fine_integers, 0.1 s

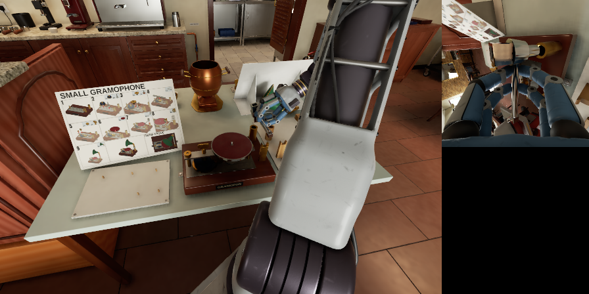R 650 -361 176, 38 67 -64, -32 -55 -77, 6, tips 18 -10 146, 18 12 145, -18 10 145, -18 -12 146. Base. Head -41 42. Camera 298 136 568, 56 -48 -67, -65 -76 0
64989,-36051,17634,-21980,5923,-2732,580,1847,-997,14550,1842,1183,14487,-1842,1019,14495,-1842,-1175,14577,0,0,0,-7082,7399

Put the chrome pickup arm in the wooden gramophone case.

64884,-36032,16390,-21979,5908,-2793,0,1842,2481,12069,1842,-3417,10986,-1842,-3390,11189,-1842,3443,10838,-7,-16,-1,-7081,7400
